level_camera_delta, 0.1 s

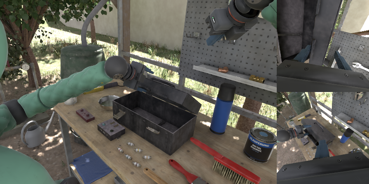R 225 96 575, -14 65 75, 97 -7 23, 0. L 48 320 788, 60 51 62, 35 -86 36, 79. Camera 602, 1 43 90, 100 -2 0

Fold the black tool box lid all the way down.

R506521539492495490500 L484527484501500500505
